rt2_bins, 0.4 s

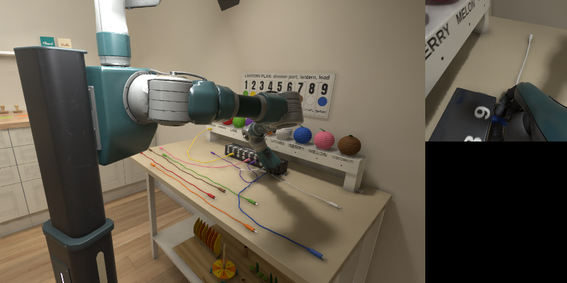R 642 -282 17, 51 3 -86, -41 -87 -27, 3, tips 13 34 105, 18 59 109, 7 45 63, -10 43 56, -22 42 51. Base. Camera -333 -492 442, 84 46 -29, 49 -87 2

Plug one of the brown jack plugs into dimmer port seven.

0 126 129 128 128 128 130 225 132 125 128 128 132 128 128 127 136 128 127 132 128 126 133 128 128 128
